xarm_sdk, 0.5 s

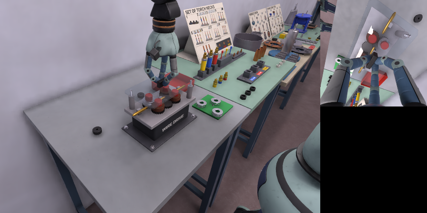R 431 81 174, 0 1 -100, 100 -1 0, 5, tips 0 -15 146, 7 6 143, -3 6 145. Base. Camera 68 484 467, 54 -60 -59, -73 -68 3
arm.set_servo_cartesian([430.6, 81.1, 173.6, 179.9, -0.6, 89.4])
arm.set_gripper_position(31)
arm.move_thumb(0.0, -15.4, 145.6)
arm.move_index(7.0, 6.4, 143.0)
arm.move_middle(-3.0, 6.2, 145.1)
base.move(0.0, 0.0, 0.0)

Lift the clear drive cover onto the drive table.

arm.set_servo_cartesian([415.7, 133.1, 225.5, 179.8, -0.6, 65.9])
arm.set_gripper_position(175)
arm.move_thumb(0.0, 14.4, 126.3)
arm.move_index(-20.4, -11.8, 117.2)
arm.move_middle(24.0, -16.8, 116.1)
base.move(-0.1, 0.1, 0.0)
